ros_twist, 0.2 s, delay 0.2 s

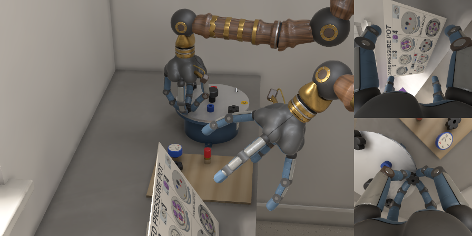R 605 -408 130, 0 1 -100, 93 -36 -1, 25, tips 0 -22 177, 25 -1 178, 0 23 178, -26 1 178. L 556 150 291, 64 -9 -76, -54 -76 -36, 195, tips 0 110 179, 110 0 179, 0 -110 179, -110 0 179. Base. Camera 811 1203 1078, -9 -85 -52, -99 12 -2

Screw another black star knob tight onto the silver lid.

right_twist: {linear: {x: 0.000, y: 0.000, z: 0.000}, angular: {x: 0.01, y: 0.03, z: -1.87}}
right_gripper: {position: 0.011}
right_thumb: {thumb_x: 0.000, thumb_y: 0.000, thumb_z: 0.000}
right_index: {index_x: 0.000, index_y: 0.000, index_z: 0.000}
right_middle: {middle_x: 0.000, middle_y: 0.000, middle_z: 0.000}
right_ring: {ring_x: 0.000, ring_y: 0.000, ring_z: 0.000}
left_twist: {linear: {x: 0.000, y: 0.000, z: 0.000}, angular: {x: 0.00, y: 0.00, z: 0.00}}
left_gripper: {position: 0.195}
left_thumb: {thumb_x: 0.000, thumb_y: 0.000, thumb_z: 0.000}
left_index: {index_x: 0.000, index_y: 0.000, index_z: 0.000}
left_middle: {middle_x: 0.000, middle_y: 0.000, middle_z: 0.000}
left_ring: {ring_x: 0.000, ring_y: 0.000, ring_z: 0.000}
cmd_vel: {linear: {x: 0.000, y: 0.000}, angular: {z: 0.00}}
